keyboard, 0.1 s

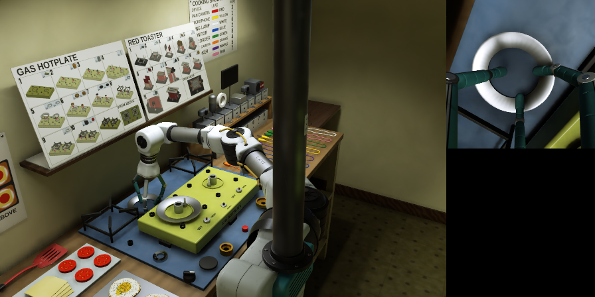R -299 887 1322, -12 99 7, 84 14 -52, 47, tips 0 -31 199, 26 13 199, -26 14 199. Base. Camera 914, 0 44 90, 100 1 0

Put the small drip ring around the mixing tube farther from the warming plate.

> d3 s1 z3
